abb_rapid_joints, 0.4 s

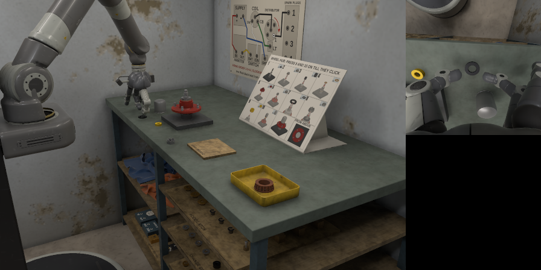R joints -17 36 21 101 -32 53 -54, 525 302 30, 0 0 -100, 6 100 0, 43, tips 0 -37 162, 30 123 158, 0 29 159, -30 122 159. Torso joints 659. Base. Camera -48 -1168 484, 48 80 -35, 85 -52 -1
MoveAbsJ [-16.6,36.4,21.3,101.2,-31.7,53.4,-54.0], vmax, fine, tool0;
g_MoveTo 42.7;
Set_thumb [0.0,-36.7,162.2];
Set_index [30.3,122.8,158.2];
Set_middle [0.0,29.3,159.5];
Set_ring [-30.3,122.1,159.3];
Set_torso [659.0];
Set_base [0.0,0.0,0.0];

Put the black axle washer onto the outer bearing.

MoveAbsJ [-16.8,37.2,21.0,101.3,-31.8,52.4,-53.4], vmax, fine, tool0;
g_MoveTo 43.4;
Set_thumb [0.0,-35.3,158.2];
Set_index [30.3,124.7,157.2];
Set_middle [0.0,29.8,159.6];
Set_ring [-30.3,123.9,156.8];
